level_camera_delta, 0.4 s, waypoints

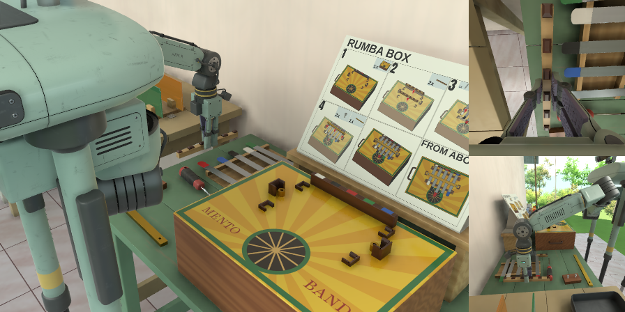R -83 670 1261, 0 100 0, 62 0 -78, 15. Base. Camera 737, 0 50 87, 100 0 0

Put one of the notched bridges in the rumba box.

R512454462499550500485 B500500500
